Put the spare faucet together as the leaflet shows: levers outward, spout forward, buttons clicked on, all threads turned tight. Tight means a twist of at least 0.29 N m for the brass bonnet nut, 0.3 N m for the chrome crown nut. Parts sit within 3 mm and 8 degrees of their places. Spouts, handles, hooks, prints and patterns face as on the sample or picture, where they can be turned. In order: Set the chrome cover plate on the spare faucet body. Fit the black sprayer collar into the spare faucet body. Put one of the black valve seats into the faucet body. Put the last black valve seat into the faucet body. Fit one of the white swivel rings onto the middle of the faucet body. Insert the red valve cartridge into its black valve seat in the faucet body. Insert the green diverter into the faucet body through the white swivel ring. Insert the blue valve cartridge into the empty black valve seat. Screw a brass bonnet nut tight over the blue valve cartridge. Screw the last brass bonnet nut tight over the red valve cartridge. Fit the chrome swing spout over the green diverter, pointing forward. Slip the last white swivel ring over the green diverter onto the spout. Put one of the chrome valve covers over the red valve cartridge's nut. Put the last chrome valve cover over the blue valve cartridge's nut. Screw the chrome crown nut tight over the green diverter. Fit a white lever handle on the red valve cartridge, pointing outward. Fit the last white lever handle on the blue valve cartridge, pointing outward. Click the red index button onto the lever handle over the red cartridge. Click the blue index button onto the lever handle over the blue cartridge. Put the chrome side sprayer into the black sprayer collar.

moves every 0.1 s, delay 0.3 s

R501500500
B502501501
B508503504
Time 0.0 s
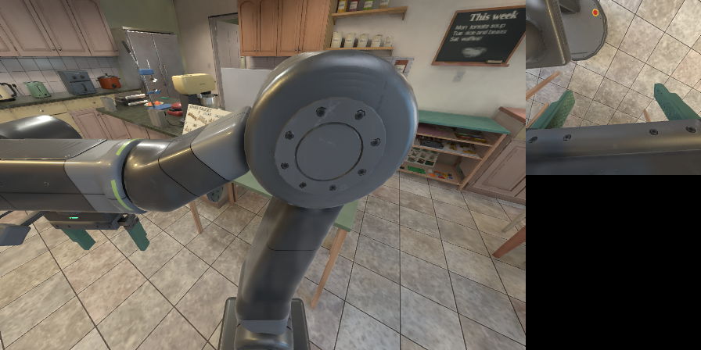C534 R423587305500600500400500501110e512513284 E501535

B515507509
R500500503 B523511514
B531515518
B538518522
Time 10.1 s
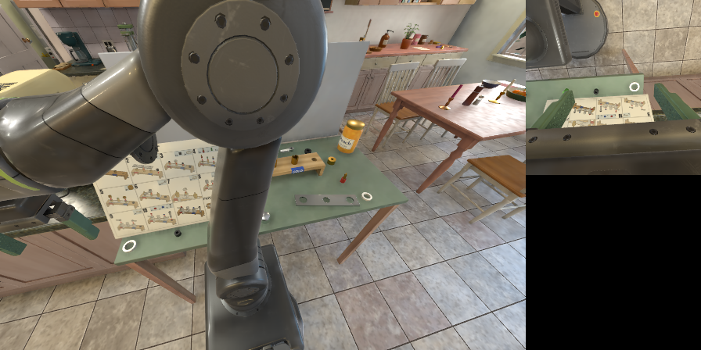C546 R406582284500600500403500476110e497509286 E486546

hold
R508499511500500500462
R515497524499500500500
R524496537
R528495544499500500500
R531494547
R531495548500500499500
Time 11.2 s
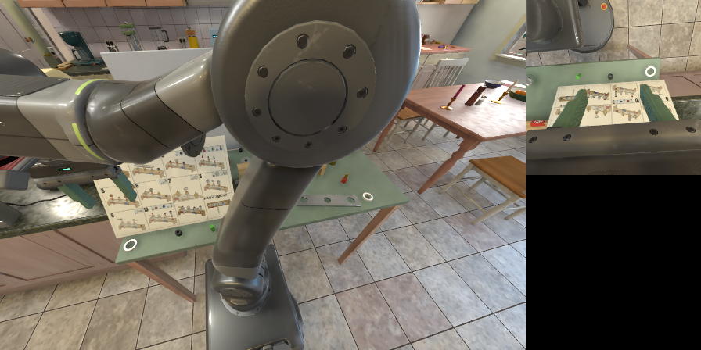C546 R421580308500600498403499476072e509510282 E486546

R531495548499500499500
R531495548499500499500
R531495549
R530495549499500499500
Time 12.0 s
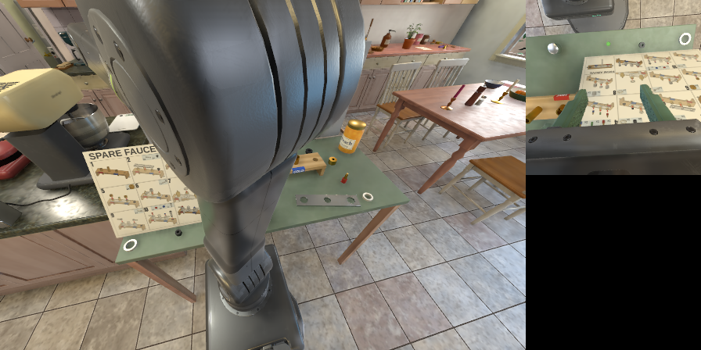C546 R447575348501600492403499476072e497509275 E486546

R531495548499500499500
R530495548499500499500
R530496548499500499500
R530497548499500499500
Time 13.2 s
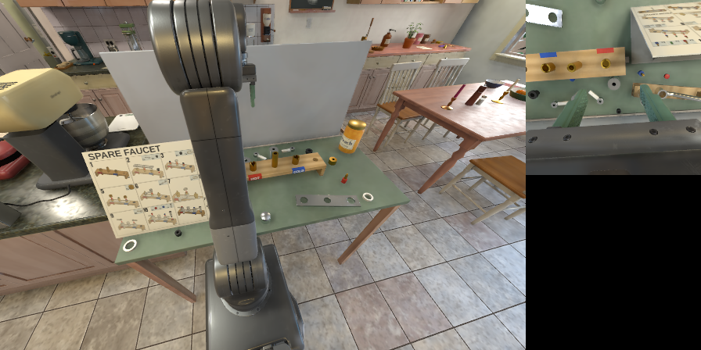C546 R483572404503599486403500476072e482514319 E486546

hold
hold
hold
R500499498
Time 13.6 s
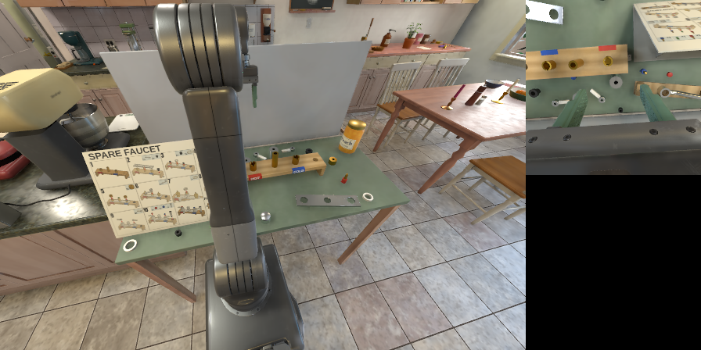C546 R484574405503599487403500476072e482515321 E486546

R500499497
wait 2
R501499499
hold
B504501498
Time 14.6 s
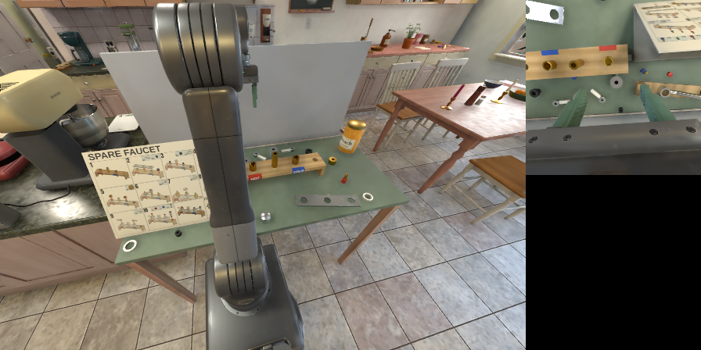C546 R484573405503599487403500476072e482515320 E486546

hold
R503497493500500500500
R502497495
hold
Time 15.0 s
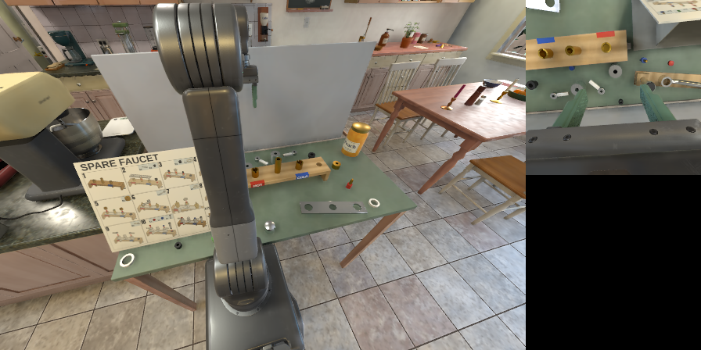C546 R484574405503599486403500476072e483515318 E486546

hold
hold
hold
hold
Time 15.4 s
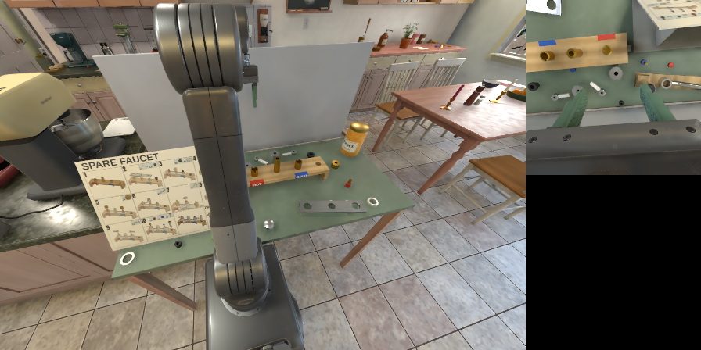C546 R484574405503599486403500476072e482515320 E486546

R510507494500498500500
R520515489501495500500
R532522483501492500500
R539527480501489500500
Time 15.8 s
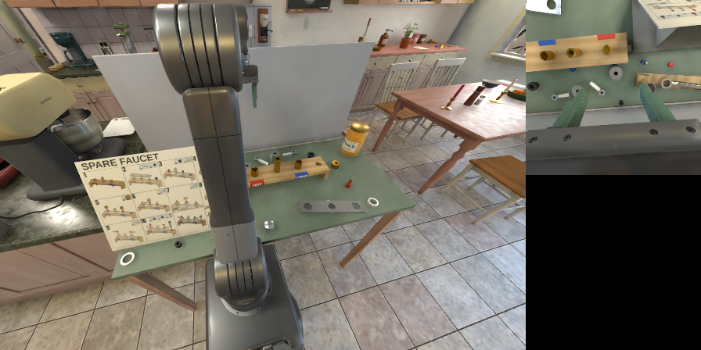C546 R484573405503599486403500476072e482515321 E486546

R542530479501486501500
R541530479502484501500
R541530478502483500500
R541530478502483500500
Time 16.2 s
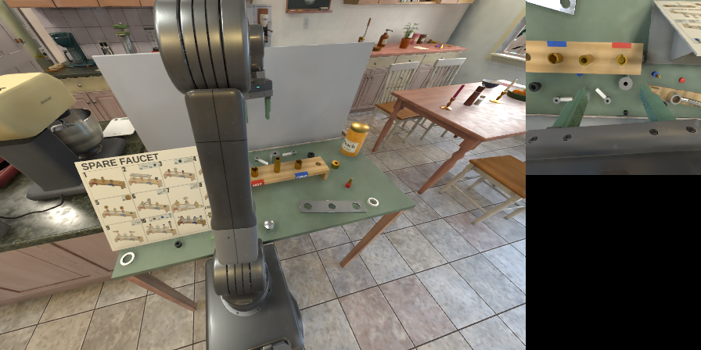C546 R498584398505599488407500463072e485513315 E486546

R541530479502482501500
R540529480502481501500
R539528481502481501500
R538528481501481501500
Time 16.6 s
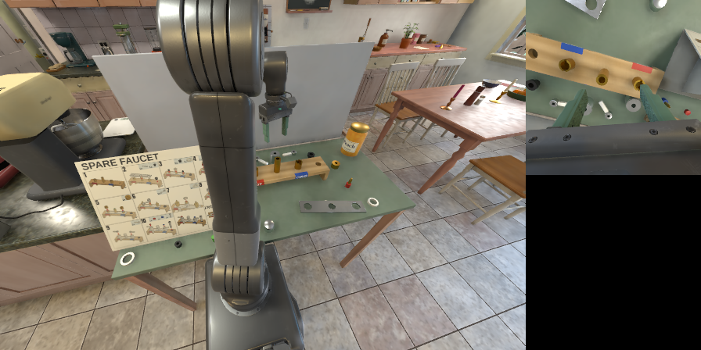C546 R516598390505600492419500441072e490511310 E486546

R537528480501481501500
R537528480501481500500
R538529480501481501500
R539529480501481501500
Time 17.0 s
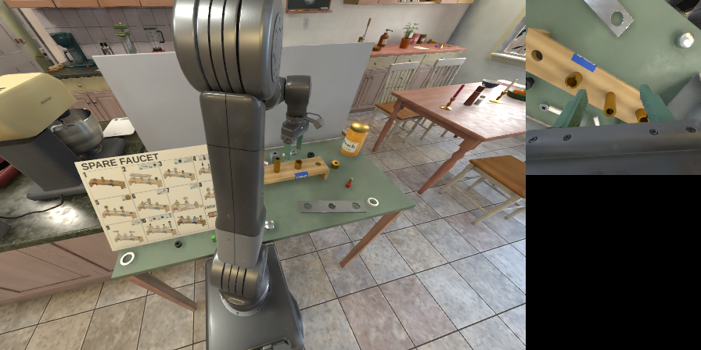C546 R533610381504600496439499421072e494511309 E486546

R540529480501481501500
R540530479501481501500
R540531479501482501500
R539531479500484501500
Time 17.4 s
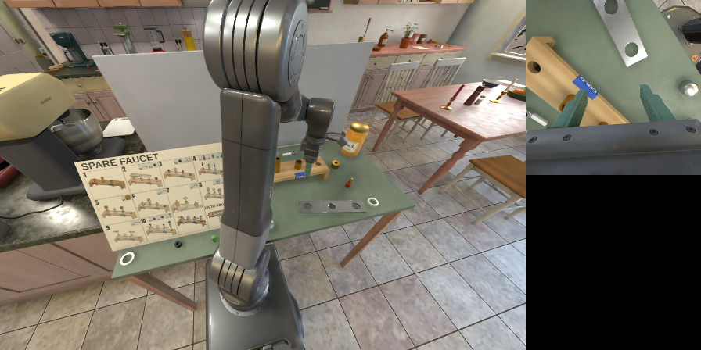C546 R550623373503600498464500407072e500513312 E486546

R537531480500486501500
R534531482500488500500
R526527486500491500500
R517521490500494500500
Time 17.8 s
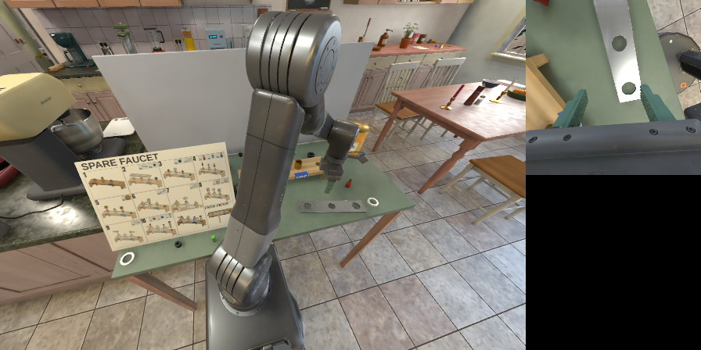C546 R567637364500600500488500401072e512517318 E486546

R508513495
R502507498500499500500
hold
hold
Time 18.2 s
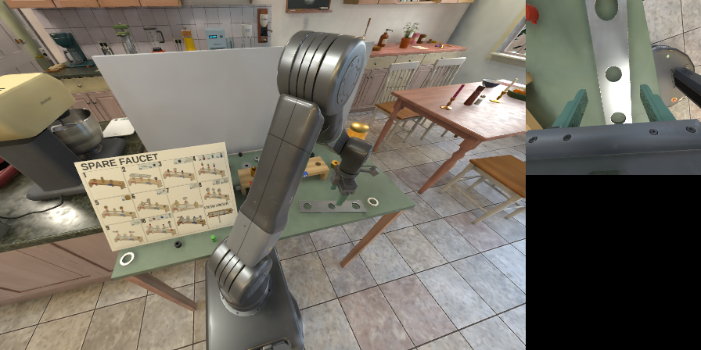C546 R577648359499600500500500400072e523522323 E486546

R499499499
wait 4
R498499500
hold
hold
hold
R499505499
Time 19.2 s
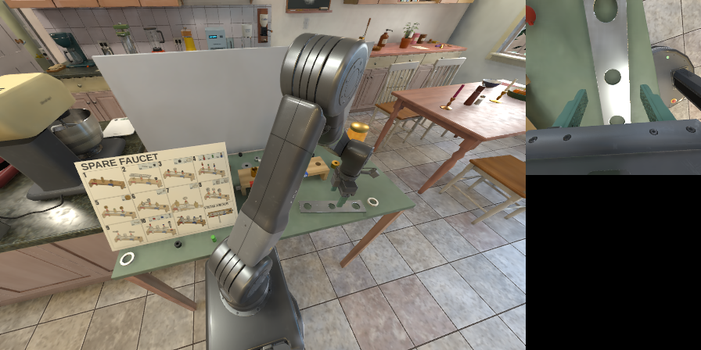C546 R577649359499600500500500400072e524523324 E486546

R500510499
R500514500
R500516500
R499522500500499499500
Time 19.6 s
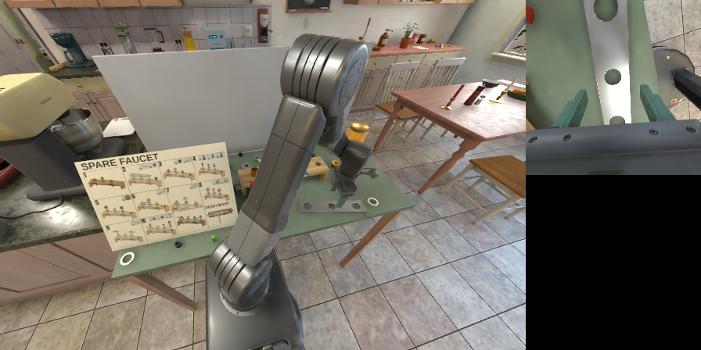C546 R577650359499600500501500400072e524523325 E486546

R499526500
R499523500
R500516499
R499510499
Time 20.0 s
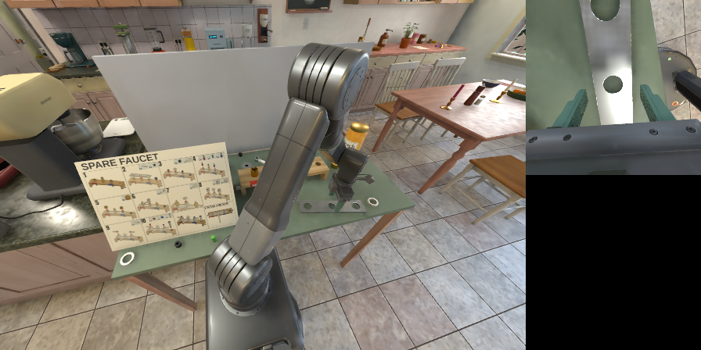C546 R578659359500600500501500400072e528526329 E486546

R499505500
R499502500
hold
hold
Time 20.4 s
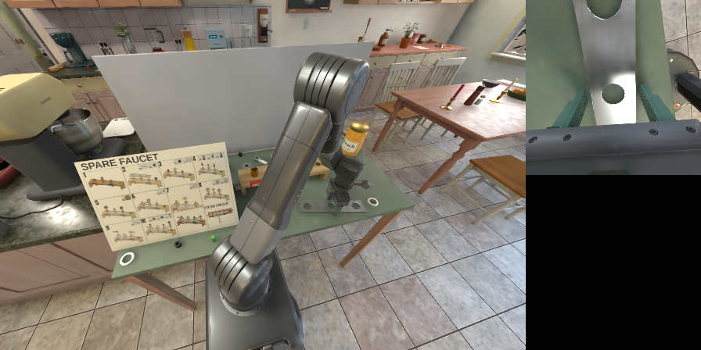C546 R578665359500600500501500400072e531530333 E486546

hold
R499500499500500500460
R499500499500500500460
R499499499500500500460
hold
R499499499501500500490
R499499500501500500490
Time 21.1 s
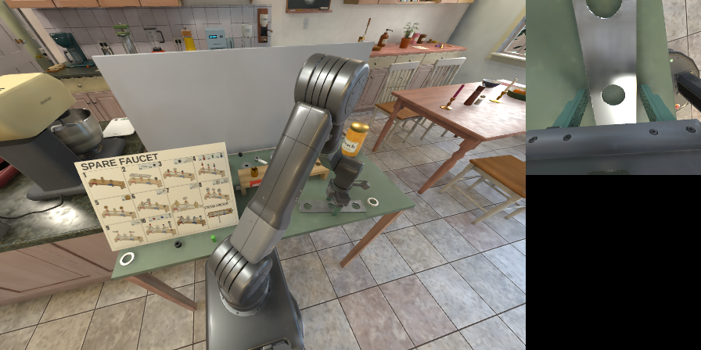C546 R578666359500600500501500400072e532531333 E486546

R499492500500500500490
R499481500
R493470504
R481462511500498500500
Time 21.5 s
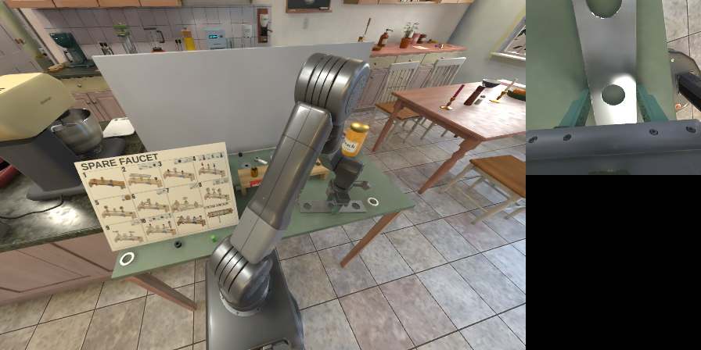C546 R577666359500600500501500400060e532531333 E486546

R470461518500497500500
R465464521500496500500
R463469523500496500500
R462471524500496500500
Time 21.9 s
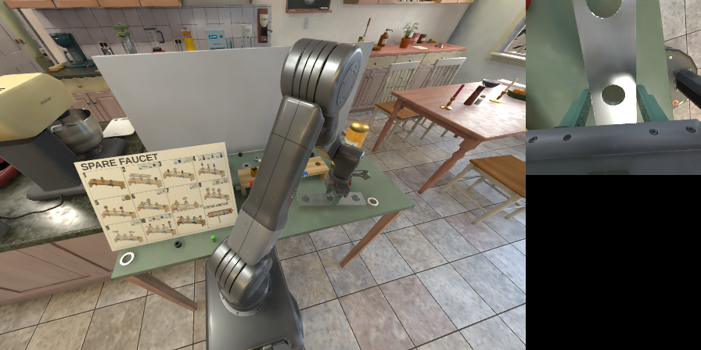C546 R574655362500600500502500400060e524525328 E486546

R461471525500495500500
R460471525501495500500
R460472525501495501500
R460473524500495501500
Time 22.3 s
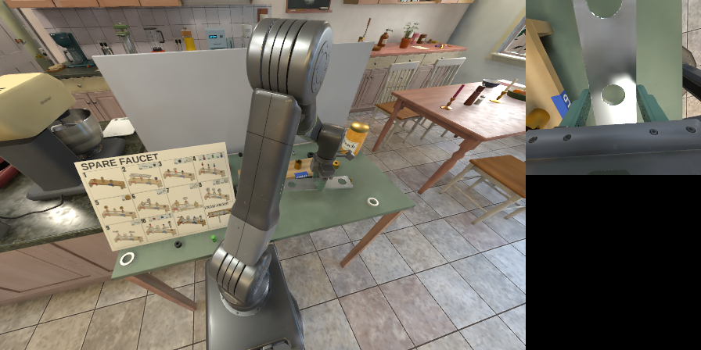C546 R557639373501600500509500400060e511518324 E486546

R460474525500495500500
R459475525500495500500
R459478525500496501500
R459484525500497501500
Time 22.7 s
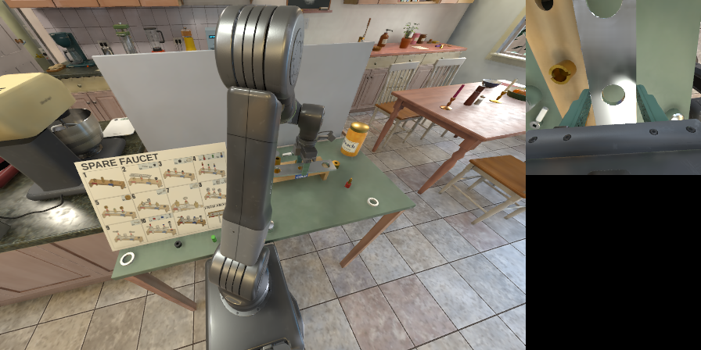C546 R540628384500600500517500401060e501515320 E486546

R465495522501497500500
R476507515
R487512508
R495509502500499501500
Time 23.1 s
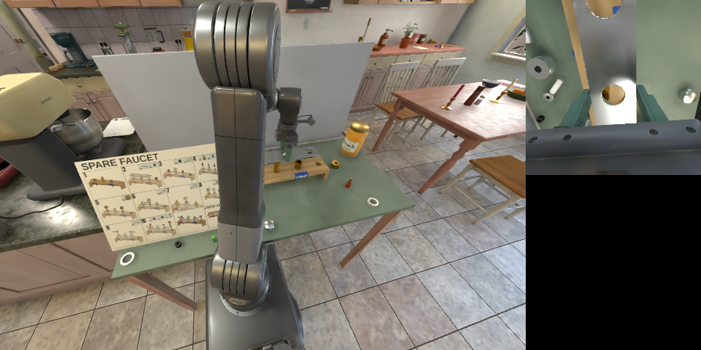C546 R523620395500600500522500403060e495514320 E486546

R499504499
R500500498500500500500
hold
hold
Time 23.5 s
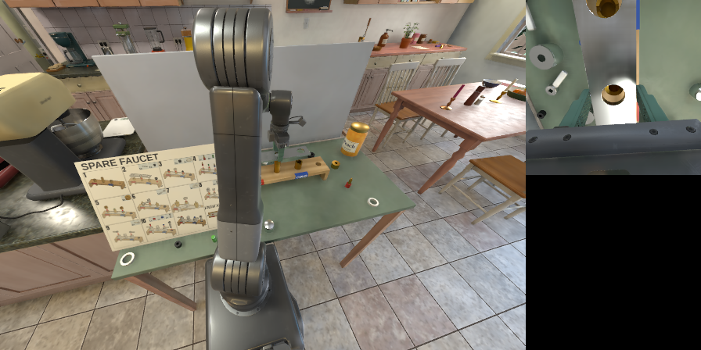C546 R518624398500600500524500403060e493516323 E486546

R500499499
hold
hold
R500499498
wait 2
R500499499
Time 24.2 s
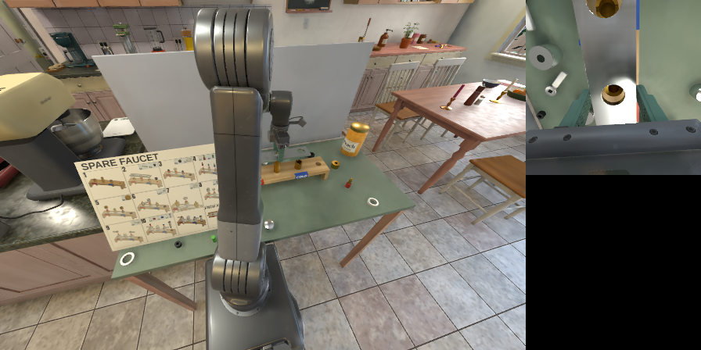C546 R518624398500600500524500403060e493516324 E486546

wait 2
R500502499
R500505499
R500506499
R500505499501500499500
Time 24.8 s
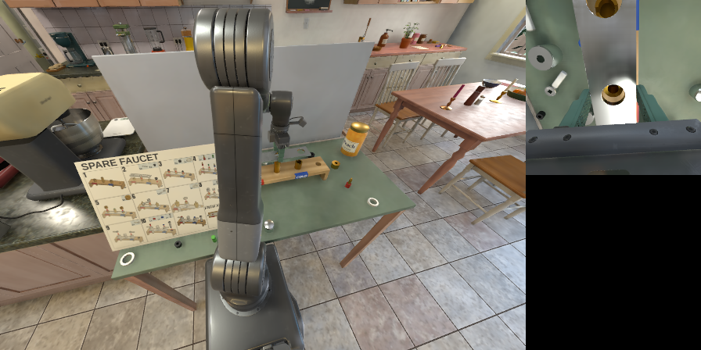C546 R518625398500600500524500403060e493516324 E486546

R499504499
R499502499
hold
R500500499
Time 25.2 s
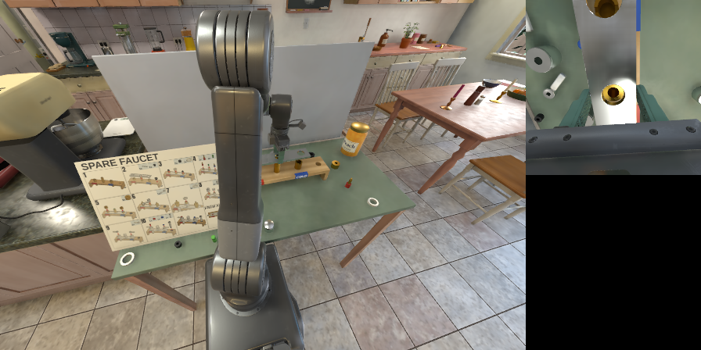C546 R518627398501600501524500403060e493516325 E486546

R500501499
R500501499
hold
hold
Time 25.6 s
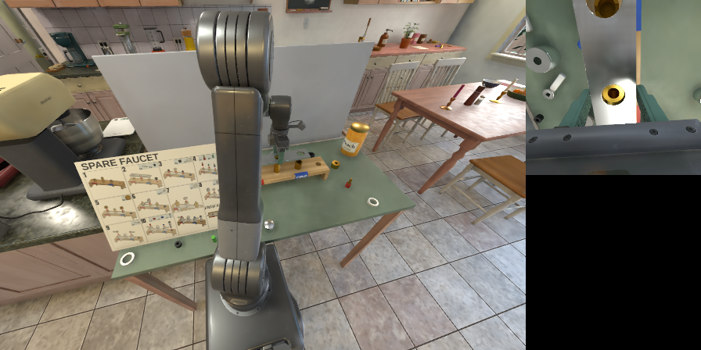C546 R518628398501600501524500403060e493517325 E486546

R500505499
R500510499
R500514499
R500516499
R500520499
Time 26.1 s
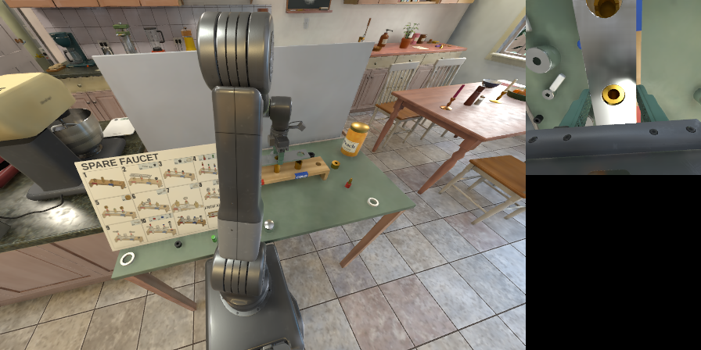C546 R518629398501600501524501403060e493517326 E486546

R500523499
R500521499
R500518498
R500512499
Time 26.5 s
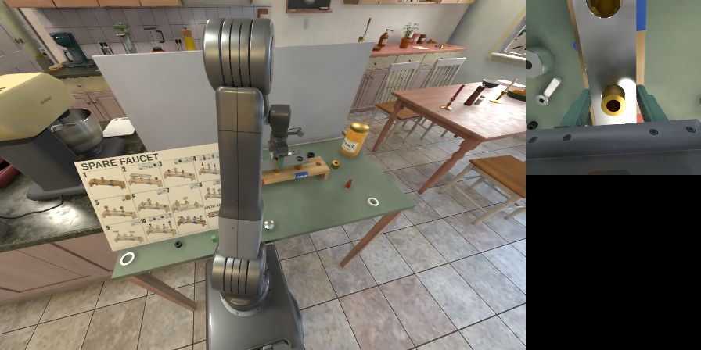C546 R518636398501600501524500403060e494519331 E486546

R500508499
R500505499
R500503499
hold
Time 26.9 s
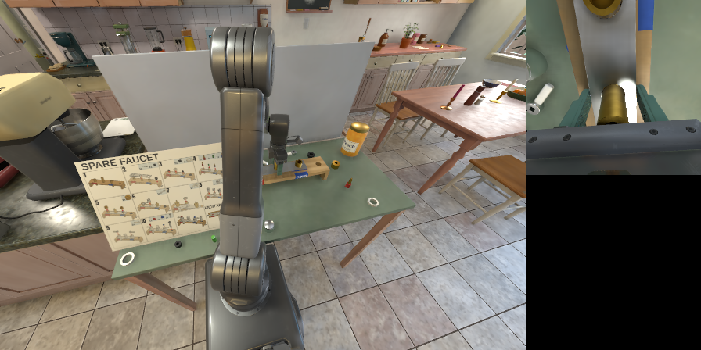C546 R518646398501600501524500403060e494522336 E486546

hold
hold
R500500499500499501510
hold
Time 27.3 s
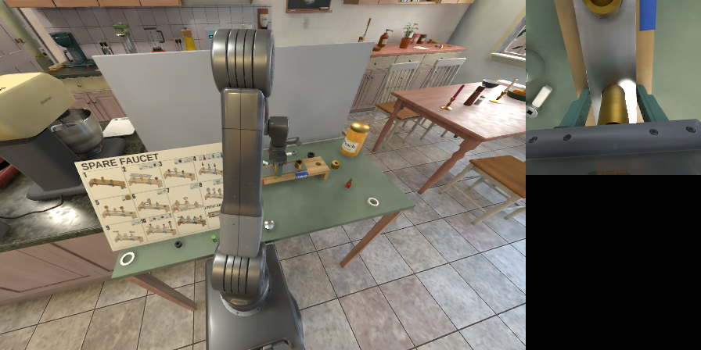C546 R518647398502600501524500403060e494522337 E486546

R500500499500500501500
hold
R499493498
R499481498
R499466499
